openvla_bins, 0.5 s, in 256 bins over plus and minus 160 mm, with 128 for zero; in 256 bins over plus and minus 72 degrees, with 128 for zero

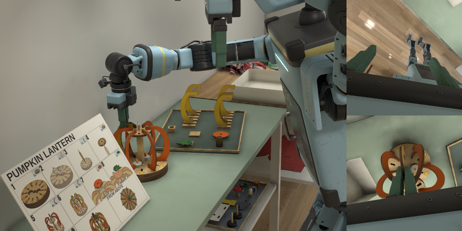R -163 31 1743, 5 93 36, 43 -34 83, 5. L 95 -131 1101, 4 93 36, 0 -36 93, 110. Base. Camera 812, -5 -93 -36

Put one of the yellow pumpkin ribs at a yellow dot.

129 133 129 128 128 129 0 128 128 128 128 128 128 255 128 128 128
